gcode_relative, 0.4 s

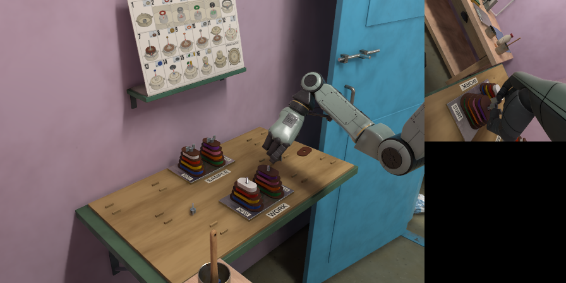R 552 208 139, 30 21 -93, -57 82 0, 4, tips 22 39 129, 24 71 131, 8 53 81, -13 50 72. Base. Camera -368 837 777, 81 -36 -46, -42 -91 -2

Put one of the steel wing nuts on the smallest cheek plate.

G91 G1 X0.0 Y0.0 Z0.0 A0.0 B0.0 C0.0 S0.0
M100 (base) -28.3 -0.2 0.7
